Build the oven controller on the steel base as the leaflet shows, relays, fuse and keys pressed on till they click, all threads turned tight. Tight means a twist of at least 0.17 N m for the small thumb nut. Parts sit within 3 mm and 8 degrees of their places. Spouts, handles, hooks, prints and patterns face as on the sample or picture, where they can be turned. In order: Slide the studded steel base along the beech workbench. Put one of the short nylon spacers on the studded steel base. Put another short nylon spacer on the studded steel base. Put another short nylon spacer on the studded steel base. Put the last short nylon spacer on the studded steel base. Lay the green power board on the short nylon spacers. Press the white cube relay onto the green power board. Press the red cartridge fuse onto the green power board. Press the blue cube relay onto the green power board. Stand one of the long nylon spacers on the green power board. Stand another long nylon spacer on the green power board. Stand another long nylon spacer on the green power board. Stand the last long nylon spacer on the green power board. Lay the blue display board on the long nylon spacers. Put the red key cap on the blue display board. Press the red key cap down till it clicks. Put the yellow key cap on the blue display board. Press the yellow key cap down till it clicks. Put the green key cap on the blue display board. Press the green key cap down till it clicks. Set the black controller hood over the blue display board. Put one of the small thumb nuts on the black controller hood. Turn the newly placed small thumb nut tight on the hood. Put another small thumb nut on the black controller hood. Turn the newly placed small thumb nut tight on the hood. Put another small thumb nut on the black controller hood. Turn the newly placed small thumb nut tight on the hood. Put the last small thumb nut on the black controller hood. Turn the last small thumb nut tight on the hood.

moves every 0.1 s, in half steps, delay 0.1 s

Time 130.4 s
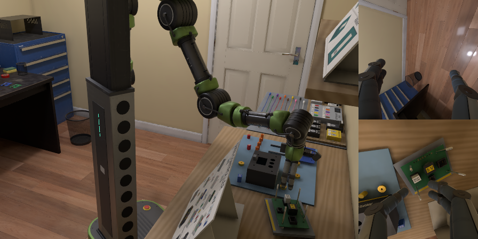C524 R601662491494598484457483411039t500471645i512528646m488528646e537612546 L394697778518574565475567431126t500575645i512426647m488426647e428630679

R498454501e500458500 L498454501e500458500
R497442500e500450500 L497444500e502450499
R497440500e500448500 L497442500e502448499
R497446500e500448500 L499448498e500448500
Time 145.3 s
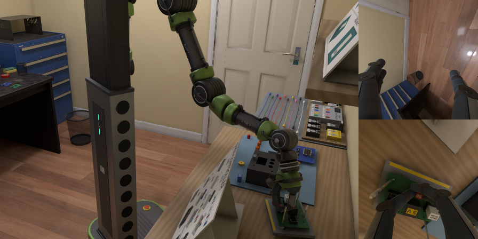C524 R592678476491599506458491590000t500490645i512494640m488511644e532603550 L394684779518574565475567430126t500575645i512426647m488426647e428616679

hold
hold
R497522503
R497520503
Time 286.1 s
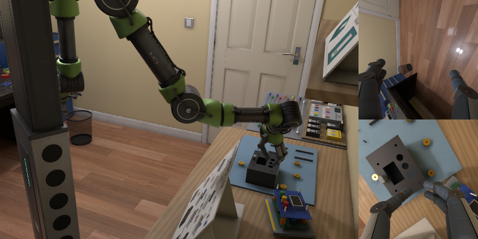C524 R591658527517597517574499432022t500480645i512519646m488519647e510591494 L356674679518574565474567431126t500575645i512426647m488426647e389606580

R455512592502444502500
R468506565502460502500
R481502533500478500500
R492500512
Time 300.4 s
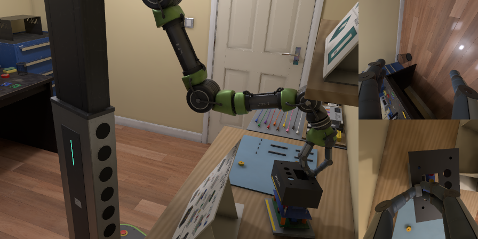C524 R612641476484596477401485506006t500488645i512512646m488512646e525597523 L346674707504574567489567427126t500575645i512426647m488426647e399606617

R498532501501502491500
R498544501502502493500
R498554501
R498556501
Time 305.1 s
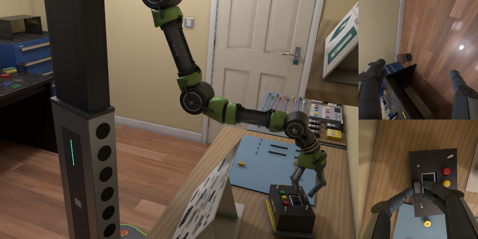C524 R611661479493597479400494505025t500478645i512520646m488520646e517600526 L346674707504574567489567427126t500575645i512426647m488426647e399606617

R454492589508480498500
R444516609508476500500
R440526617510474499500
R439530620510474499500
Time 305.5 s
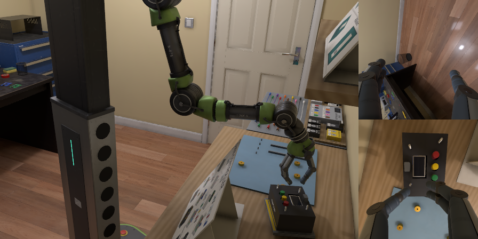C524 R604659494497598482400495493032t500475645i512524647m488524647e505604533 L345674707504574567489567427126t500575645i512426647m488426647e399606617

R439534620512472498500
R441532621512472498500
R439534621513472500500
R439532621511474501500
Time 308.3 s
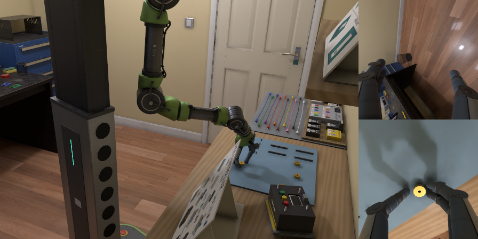C524 R574684558500600500416500446032t500475645i512524647m488524647e477606537 L345674707504574567489567427126t500575645i512426647m488426647e399606617

Rt500511500i500488500m500488500
Rt500502499i500498499m500498499
Rt500505497i500498498m500496497
Rt500511495i500494497m500492496
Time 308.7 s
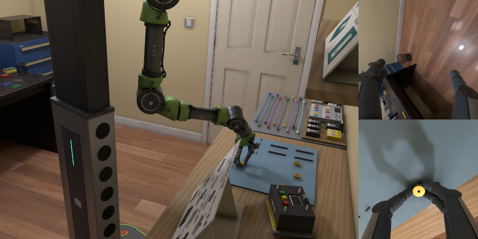C524 R574684558500600500416500446018t500481645i512516647m488517647e477606537 L345674707504574567489567427126t500575645i512426647m488426647e399606617

Rt500514494i500490496m500489496
Rt500512495m500489496
Rt500512496i500490497m500487496
hold
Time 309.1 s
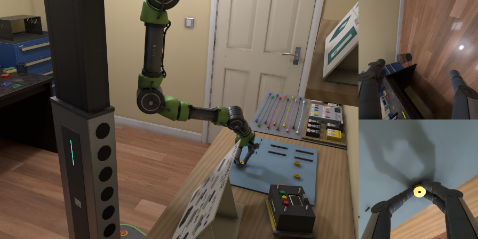C524 R574684558500600500416500446015t500484644i512515646m488517646e477606537 L345674707504574567489567427126t500575645i512426647m488426647e399606617

hold
Rt500512495
hold
R501500497
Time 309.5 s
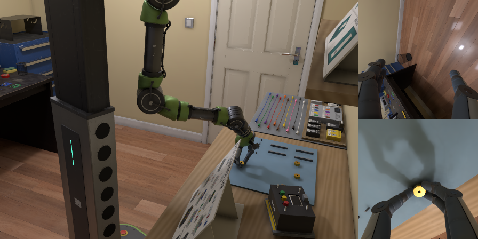C524 R574684558500600500416500446014t500484644i512515646m488516646e477606537 L345674707504574567489567427126t500575645i512426647m488426647e399606617

hold
hold
hold
R501488497
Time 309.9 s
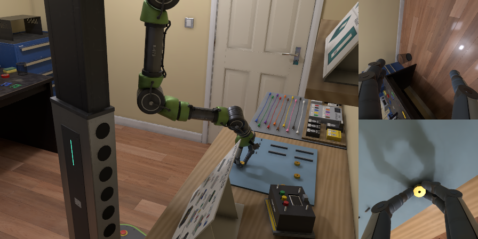C524 R574684558500600500416500446014t500484644i512515646m488516646e477606537 L345674707504574567489567427126t500575645i512426647m488426647e399606617

R503474491
R515460468500498500500
R530454441500496500500
R546458412
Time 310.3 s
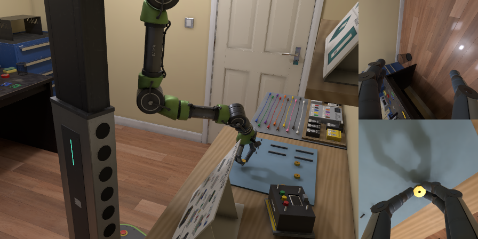C524 R577679554500600500416500446014t500484644i512515646m488516646e477606538 L345674707504574567489567427126t500575645i512426647m488426647e399606617

R555462395500496500500
R559468386501496502500
R562468382500494500500
R562468382500494500500
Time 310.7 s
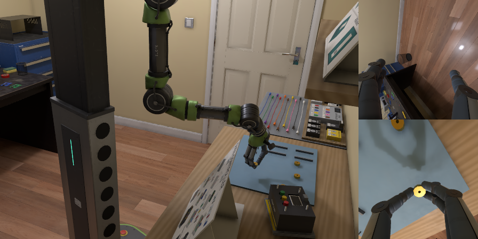C524 R587673535500600501418500443014t500484644i512515646m488516646e488606539 L345674707504574567489567427126t500575645i512426647m488426647e399606617

R560468383
R560468381498496501500
R560468383498494501500
R560468383
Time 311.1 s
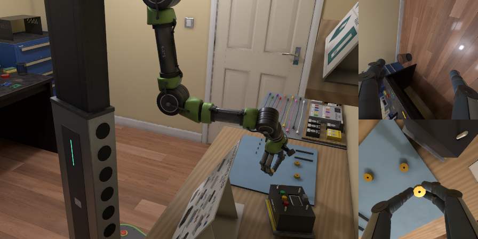C524 R597667515500600500419500441014t500484644i512515646m488516646e502605533 L345674707504574567489567427126t500575645i512426647m488426647e399606617

R561468385500494500500
R557470386
R553470394500496500500
R541476416
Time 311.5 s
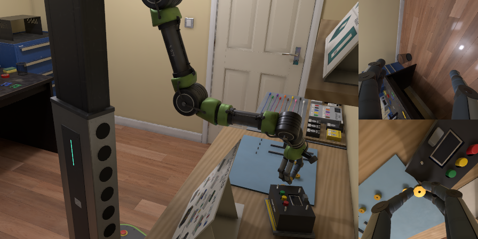C524 R608663495500600501421500439014t500484644i512515646m488516646e517600523 L346674707504574567489567427126t500575645i512426647m488426647e399606617

R530482442
R514490471499498498500
R505494488
hold
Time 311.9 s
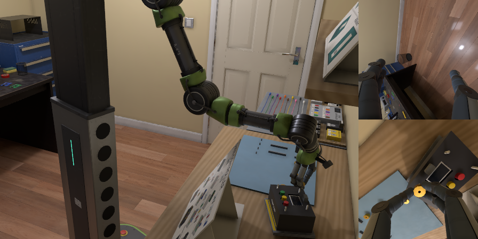C524 R612661488500600501422501438014t500484644i512515646m488516646e523597518 L346674707504574567489567427126t500575645i512426647m488426647e399606617

R497496499498500501500
Rt500511496i500490496m500487495
hold
R498500501
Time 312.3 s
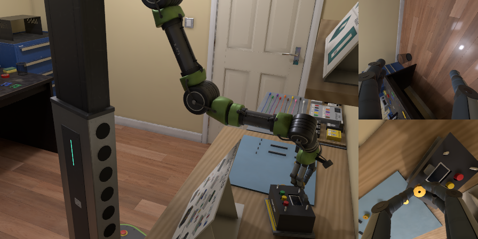C524 R612660488500600500422500438014t500484644i512515646m488516646e523597518 L345674707504574567489567427126t500575645i512426647m488426647e399606617

R498506501
R496512501
R496516501
R498516501
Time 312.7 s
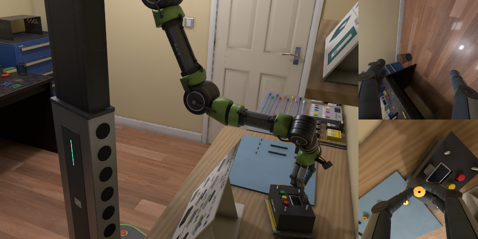C524 R611662488500600500422500438014t500484644i512515646m488516646e523597519 L346674707504574567489567427126t500575645i512426647m488426647e399606617

R498518501
R497518499
R497512499
hold
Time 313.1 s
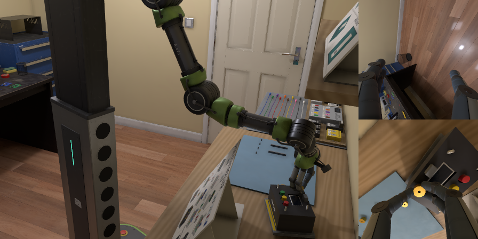C524 R611665488500600500422500438014t500484644i512514646m488516646e523597518 L346674707504574567489567427126t500575645i512426647m488426647e399606617

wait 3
R498498501t500511496i500492497m500488495
R499498503500506500500t500510497m500489496
R498498501500532500500t500509497i500494498m500490496
R500498500500564500500
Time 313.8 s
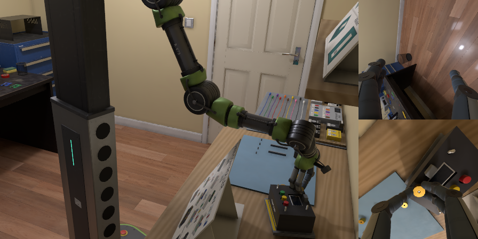C524 R611665488500600500421500439014t500483645i512514646m488516646e522597519 L346674707504574567489567427126t500575645i512426647m488426647e399606617

R500498500500588500500t500508497m500491496
R500498500499596498500i500495498m500491497
R497498499499598498500
R499498498499594498500t500506498i500496499m500494498
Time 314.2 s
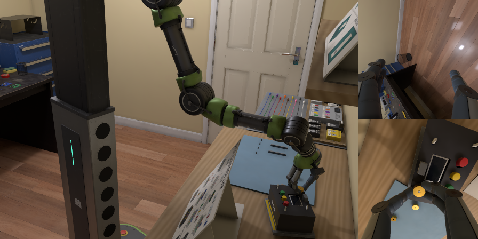C524 R611665488499600500401499485015t500483644i512515646m488516646e517600524 L345674707504574567489567427126t500575645i512426647m488426647e399606617

R499492498499566498500t500502499i500499499m500498499
R498486501499526498500t500499500i500501500m500501500
R498486501500468500500t500498500i500502500m500502500
R496490501500418500500t500497500i500503500m500503500
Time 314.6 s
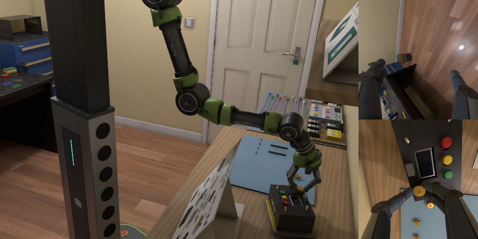C524 R611664488500600500402500518018t500482645i512516646m488517646e516601526 L346674707504574567489567427126t500575645i512426647m488426647e399606617

R498496501500386500500t500497500
R498500501502372499500
R500498500502368499500
R500498500502366499500i500502500m500501500
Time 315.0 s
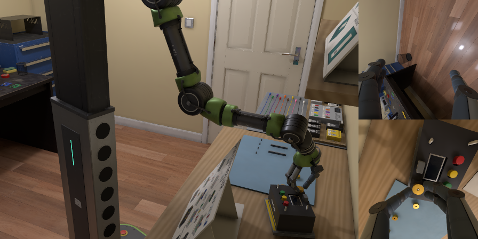C524 R611664488499600500411499455023t500479645i512519646m488520646e521597520 L345674707504574567489567427126t500575645i512426647m488426647e399606617

R500498500502366499500t500499500i500503500m500502500
R498498501502368499500
R497496499502368499500
R496498501502374499500t500502500i500497500m500497500
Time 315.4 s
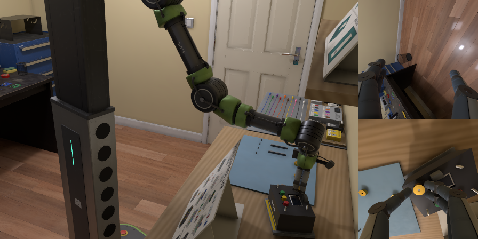C524 R611664488500600500470500405026t500478645i512521646m488521646e534589512 L346674707504574567489567427126t500575645i512426647m488426647e399606617

R496500501502408499500t500503500i500496500m500496500
R497506503t500503500
R496508501t500503500i500496500m500496500
R498504501500504500500t500503500i500499500m500496500
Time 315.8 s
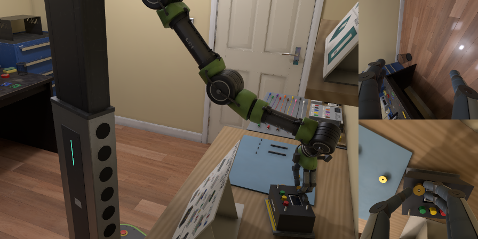C524 R611665488500600501519501402020t500481645i512518646m488518646e542583509 L346674707504574567489567427126t500575645i512426647m488426647e399606617

R498500501498540501500t500503500i500501500m500500501
R500500500498584501500t500502499i500498499m500498499
R500500500500616500500t500505498i500494498m500495498
R500498500502630499500t500509497i500492498m500491497
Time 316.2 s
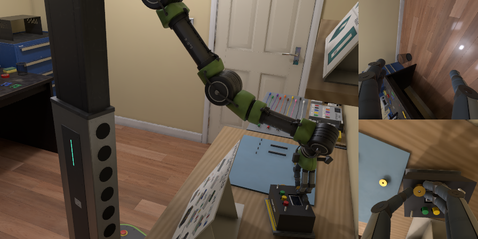C524 R611665488500600499491499400018t500482645i512517646m488518647e535588512 L346674707504574567489567427126t500575645i512426647m488426647e399606617

R499498498501632497500t500506498i500495499m500493498
R497498499499632498500t500506498m500493498
R497498499499632498500t500507497i500495498m500493497
R497498499500632500500t500508497i500494498m500492497
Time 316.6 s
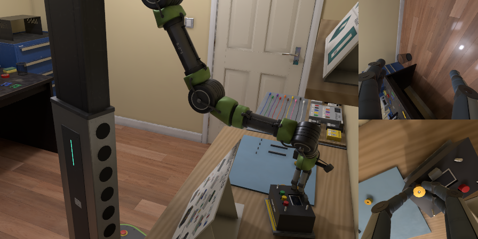C524 R611665488499600500423499436015t500483644i512515646m488516646e522597519 L345674707504574567489567427126t500575645i512426647m488426647e399606617

R499498498500628500500
R499496498499624498500i500495499m500493498
R500492500497592499500t500503499i500498499m500497499
R498488501t500499500i500501500m500501500
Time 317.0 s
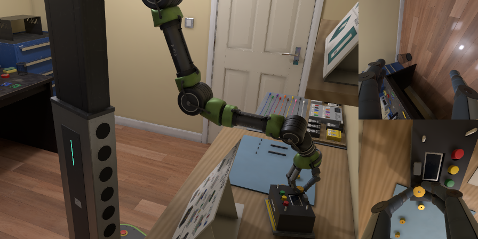C524 R611665487499600501400499507015t500483644i512514646m488516646e516601525 L346674707504574567489567427126t500575645i512426647m488426647e399606617

R498486501499488498500t500498500i500502500m500502500
R496490501500432500500t500497500i500502500m500503500
R496496501500392500500t500497500i500502500
R498498501500374500500
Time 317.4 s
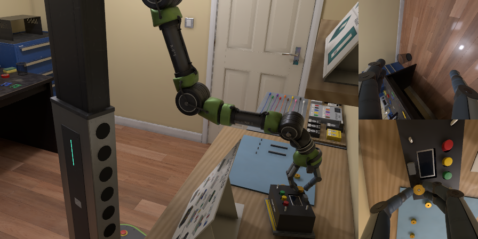C524 R611664488499600500400499497020t500481644i512517646m488518646e517600524 L345674707504574567489567427126t500575645i512426647m488426647e399606617

R500498500502370499500
R500498500502368499500i500502500m500502500
R500498500502366499500t500499500i500502500
R498498501502366499500t500499501i500503500m500502500
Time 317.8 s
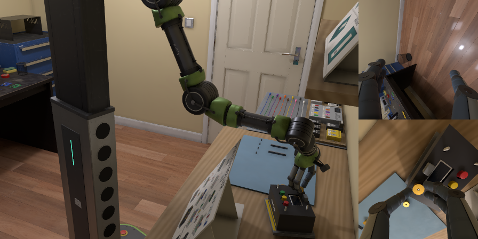C524 R611664488499600499431499428023t500479645i512519646m488520646e526595516 L345674707504574567489567427126t500575645i512426647m488426647e399606617

R497498499502368499500t500498501
R497498499502370499500i500500501m500500501
R496500501502396499500t500504500i500496500m500496500
R497504503502438499500t500505500m500495500
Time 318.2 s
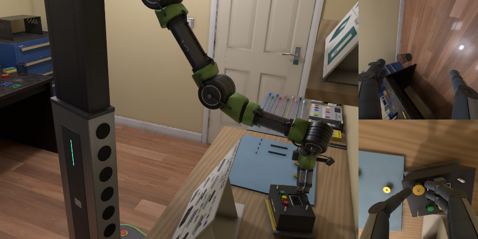C524 R611664488500600500502500400027t500477645i512521647m488521647e539585510 L346674707504574567489567427126t500575645i512426647m488426647e399606617

R497508503t500505500i500495500m500494500
R498504501500498500500t500501500i500499500m500499500
R498500501498530501500t500504499i500497499m500497499
R500500500500572500500t500508497i500494498m500494498
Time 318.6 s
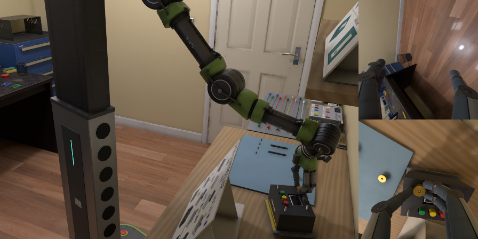C524 R611665488500600500519500402019t500481646i512517647m488517647e541583509 L346674707504574567489567427126t500575645i512426647m488426647e399606617

R500500500500608500500t500510496i500493497m500492497
R500500500500626500500i500494498
R497498499500632500500t500509497i500494499m500490497
R497498499500632500500
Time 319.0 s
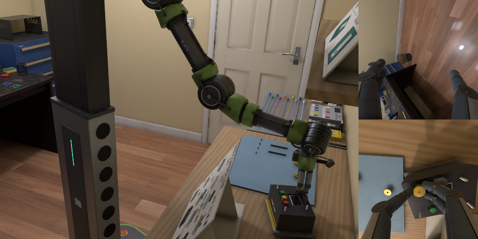C524 R611665488499600499459499409015t500484645i512515646m488517646e529593515 L346674707504574567489567427126t500575645i512426647m488426647e399606617

R497498499501632497500i500494498
R499498498499632498500
R497498499499630498500
R499498498499626498500
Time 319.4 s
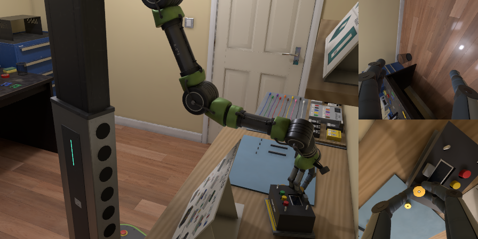C524 R611665488499600500406499465015t500483645i512515646m488516647e519599522 L346674707504574567489567427126t500575645i512426647m488426647e399606617

R500498500499604498500
R500498500497564499500
R500498500497528499500
hold
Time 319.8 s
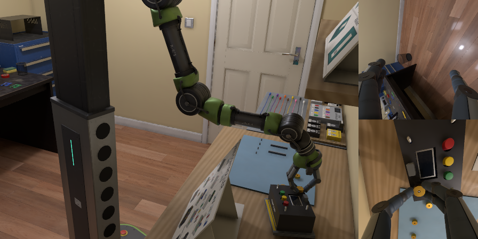C524 R612665487500600501402500520015t500483645i512515646m488516647e516601526 L345674707504574567489567427126t500575645i512426647m488426647e399606617

hold
hold
R500492500t500505498i500497499m500495498
R498488501501490502500t500501500i500499500m500499500
R498488501499456503500t500499500i500501500m500501500
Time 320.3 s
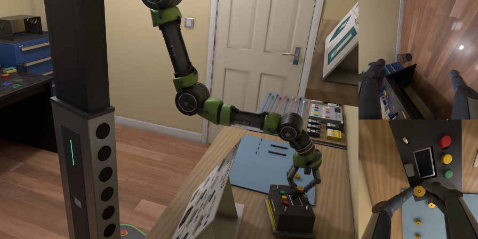C524 R612665488501600500402501522016t500483645i512516646m488517647e515601526 L345674707504574567489567427126t500575645i512426647m488426647e399606617

R498490501499416503500t500498500i500502500m500503500
R498494501500384500500t500497500i500503500m500504500
R498498501502372499500t500497500
R500498500501368497500
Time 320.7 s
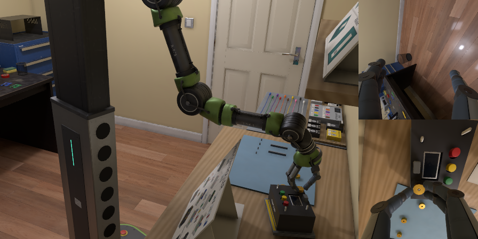C524 R611664488499600500404499473022t500480645i512519647m488520647e520599522 L345674707504574567489567427126t500575645i512426647m488426647e399606617

R500498500501368497500t500498500i500502500m500502500
R498498501502366499500
R497498499502368499500i500502500
R497498499502368499500t500499500
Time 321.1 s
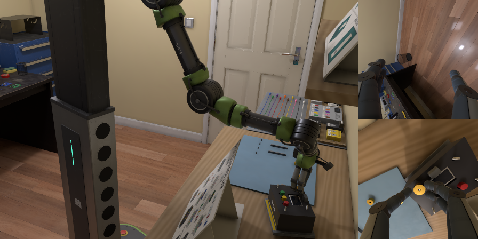C524 R611664488500600499452500413026t500478645i512521647m488522647e531592514 L345674707504574567489567427126t500575645i512426647m488426647e399606617

R498498501502372499500t500503500i500496500m500496500
R496502501501408502500t500505500i500495500m500494500
R497506503501452502500i500495500
R496508501t500504500i500496500m500495500
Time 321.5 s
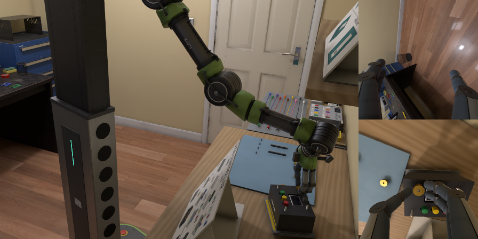C524 R611665488500600500517500401020t500481645i512518647m488518647e542583509 L346674707504574567489567427126t500575645i512426647m488426647e399606617

R498502501500504500500t500503499i500497499m500497499
R498500501500540500500t500506497i500495498m500494497
R500500500500584500500t500510496i500493497m500491496
R500500500500616500500t500506498i500496499m500494498
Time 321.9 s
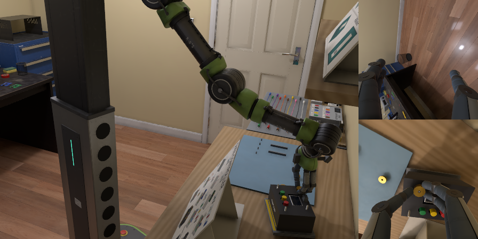C524 R611665488500600500508500400016t500483645i512515646m488516646e539585510 L346674707504574567489567427126t500575645i512426647m488426647e399606617

R500498500499630498500t500506498i500496499m500494498
R500498500499632498500t500507498i500495499m500493498
R499498498499632498500t500508497i500494498m500492497
R499498498499632498500
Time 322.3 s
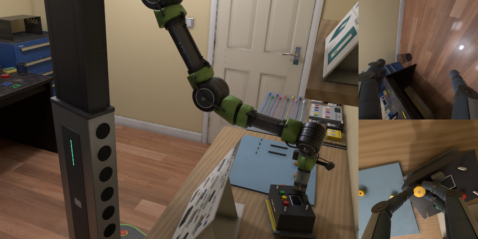C524 R612665488499600500437499422015t500484645i512515646m488516646e526595517 L345674707504574567489567427126t500575645i512426647m488426647e399606617

R499498498499632498500
R498498501499630498500
R498498501499624498500m500493498
R500494500499592498500t500503499i500498499m500497499
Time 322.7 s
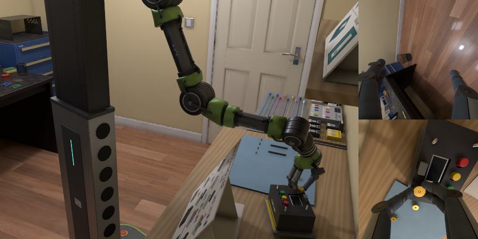C524 R612665488499600501401499490015t500484644i512515646m488516646e517600524 L346674707504574567489567427126t500575645i512426647m488426647e399606617

R500488500t500499500i500501500m500501500
R499488503497488499500t500498500i500502500m500502500
R498490501498432501500t500497500i500502500m500503500
R496496501498392501500t500497500i500502500m500503500
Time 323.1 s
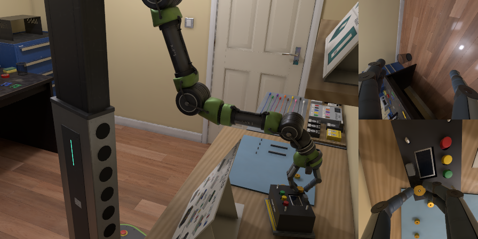C524 R612664488500600501401500513019t500482645i512518647m488518646e516600525 L346674707504574567489567427126t500575645i512426647m488426647e399606617

R498498501500374500500
R500498500501370497500t500498500i500503500m500502500
R499498498501368497500
R499498498501368497500t500498501i500502500m500501500
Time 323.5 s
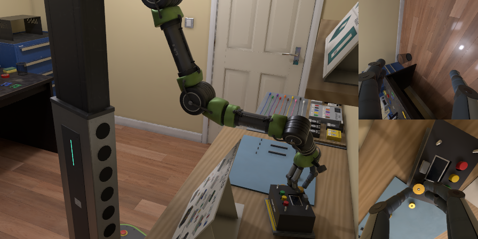C524 R611664488499600500418499443024t500479645i512520647m488521646e523596518 L345674707504574567489567427126t500575645i512426647m488426647e399606617

R498498501502366499500m500501500
R498496501502368499500i500501500
R498496501500368500500i500499500m500499500
R498500501500396500500t500505500i500495500m500495500
